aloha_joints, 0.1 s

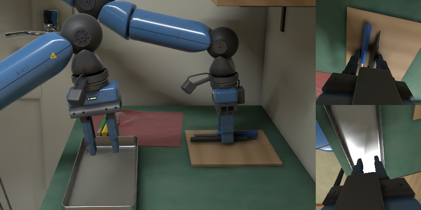R joints -15 4 117 -1 -113 -82, 454 -121 85, 15 2 -99, 98 10 15, 34. L joints -9 52 28 -1 -75 15, 706 118 23, 9 1 -100, 10 -100 0, 49. Torso joints 668. Base. Camera 631 -981 464, -8 94 -32, 100 8 0
[-0.163, 0.904, 0.496, -0.023, -1.316, 0.265, 0.52, -0.259, 0.068, 2.048, -0.022, -1.968, -1.425, 0.36, 0.668, 0.000, 0.000, 0.000]

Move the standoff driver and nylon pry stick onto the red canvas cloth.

[-0.163, 0.895, 0.516, -0.023, -1.327, 0.265, 0.47, -0.259, 0.068, 2.048, -0.022, -1.968, -1.425, 0.36, 0.668, 0.000, 0.000, 0.000]
